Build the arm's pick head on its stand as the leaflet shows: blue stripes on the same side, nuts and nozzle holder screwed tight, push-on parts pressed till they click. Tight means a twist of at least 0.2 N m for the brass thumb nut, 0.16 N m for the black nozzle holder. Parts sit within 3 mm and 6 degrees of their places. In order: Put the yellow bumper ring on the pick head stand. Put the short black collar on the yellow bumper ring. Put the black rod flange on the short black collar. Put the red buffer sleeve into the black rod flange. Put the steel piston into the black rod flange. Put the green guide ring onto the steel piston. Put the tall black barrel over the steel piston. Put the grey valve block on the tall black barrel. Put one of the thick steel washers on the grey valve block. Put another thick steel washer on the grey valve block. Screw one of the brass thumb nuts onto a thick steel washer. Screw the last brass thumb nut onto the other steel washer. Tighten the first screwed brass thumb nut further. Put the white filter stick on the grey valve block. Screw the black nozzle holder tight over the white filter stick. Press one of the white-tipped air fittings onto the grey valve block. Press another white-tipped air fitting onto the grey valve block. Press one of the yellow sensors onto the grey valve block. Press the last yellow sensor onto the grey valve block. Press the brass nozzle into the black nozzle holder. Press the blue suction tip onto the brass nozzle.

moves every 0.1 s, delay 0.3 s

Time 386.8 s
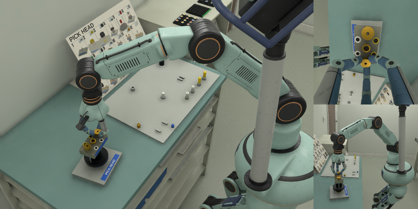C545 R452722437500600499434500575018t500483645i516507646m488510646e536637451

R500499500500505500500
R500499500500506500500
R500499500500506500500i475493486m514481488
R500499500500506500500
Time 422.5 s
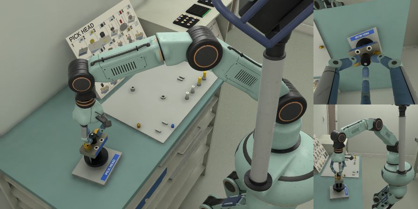C545 R449716429500600500415500447030t500477646i520511646m480511646e534640446

R500500500500448500500
R500500500500448500500
R500500500500446500500
R500500500501446501500
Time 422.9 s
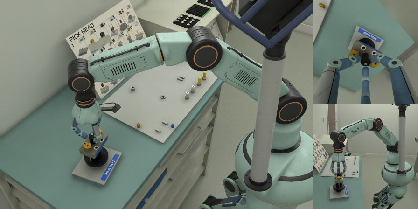C545 R449716429500600500477500403030t500477646i520511646m480511646e534640446

R500501500501447501500
R501501500500448500500
R500501500500447500500
R500501500500448500500
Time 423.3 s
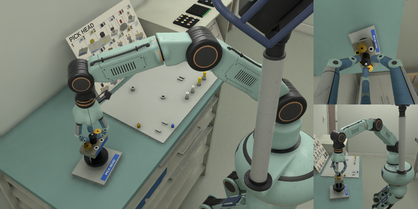C545 R449716429500600500554501416030t500477646i520511646m480511646e534640446

R500501500500451500500
R500501500500469500500
R500500500500489500500
hold
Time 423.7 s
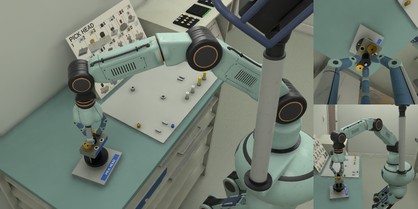C545 R449717429500600500598500478030t500477646i520511646m480511646e534640446

hold
Rt500503501i496498500m504498500
hold
Rt500504500m504498500
Rt500505500i496498500m504498500
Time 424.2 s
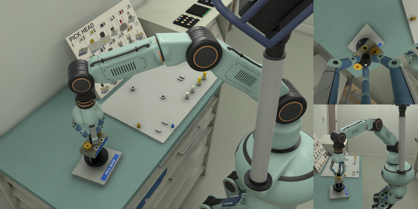C545 R449717429500600500599500488030t500477646i520511646m480511646e534640446

Rt500502499i498499499m503499499
Rt500505498i494496497m507496497
R500501500t500508496i490494495m511494494
Ri489494495m511493494
R500500500500504500500
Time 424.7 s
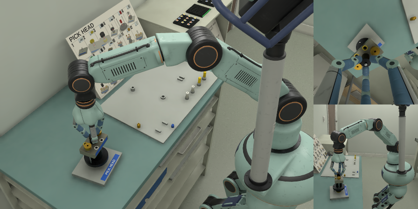C545 R449717429500600500599500488021t500482646i516509646m484509647e534640446

R500500500500523500500
R500500500500543500500i490495495
R500500500500553500500t500507497i491496496m509495495
R500500500500554500500i490495495m510494495
R500500500500555500500
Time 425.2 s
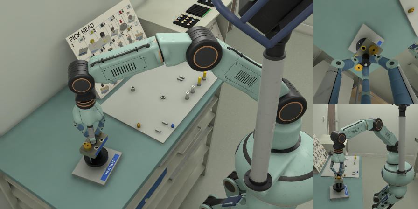C545 R449717429500600500589500455020t500482646i516509646m485509646e534640446

R500500500500556500500
R500500500500554500500
R500500500500555500500
R500500500499554500500
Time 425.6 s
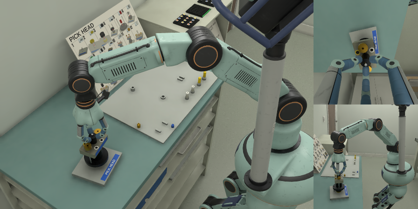C545 R449717429500600500528500404020t500482646i516509646m485509646e534640446

R500500500499555500500
R500500500500556499500
R500500500500555499500
R500500500500555500500
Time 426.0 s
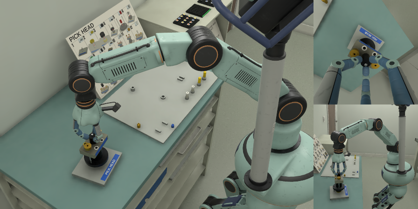C545 R449717429500600500449500414020t500482646i516509646m485509646e534640446

R500500500500555500500
R500500500500554500500
R500500500500555500500
R500500500500555500500
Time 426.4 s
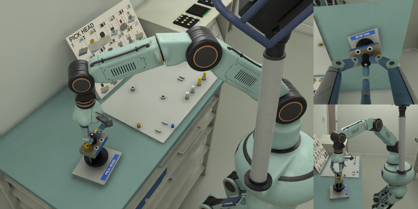C545 R449717429500600500402500479020t500482646i516509646m485509646e534640446

R500500500499555500500
R500500500500555500500
R500500500500555500500
R500500500500555500500i489496495m509493495
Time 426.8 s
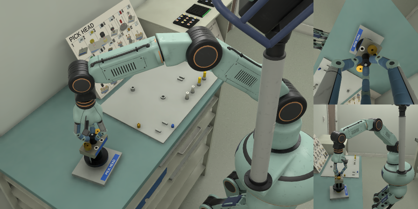C545 R449717429500600500419500558020t500482646i516509646m485509646e534640446

R500500500500555500500
R500500500500554500500
R500500500500554500500
R500500500500555500500
